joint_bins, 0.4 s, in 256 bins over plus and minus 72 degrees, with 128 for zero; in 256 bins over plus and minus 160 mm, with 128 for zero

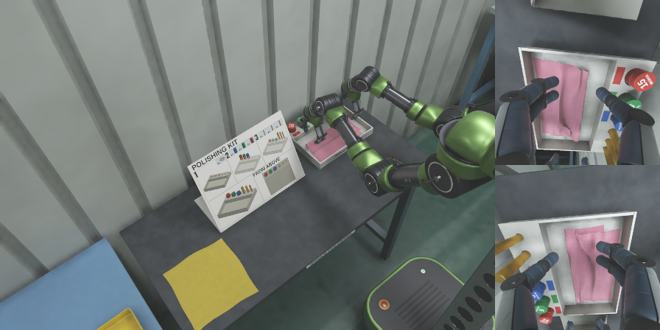R joints -13 32 70 -9 -63 -166, 714 -91 953, 0 0 -100, -100 -1 0, 56, tips 0 -37 146, 12 36 147, -12 35 147. L joints -11 31 72 -9 -63 -167, 712 113 952, 1 0 -100, 100 1 1, 55, tips 0 37 145, 12 -35 147, -12 -36 146. Torso joints 699. Base. Camera -175 963 2321, 53 -32 -78, -59 -80 -8

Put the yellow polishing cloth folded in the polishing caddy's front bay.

123 106 163 125 115 131 114 128 128 128 128 128 128 128 128 128 125 106 162 127 115 128 112 128 128 128 128 128 128 128 128 128 128 128 128 128
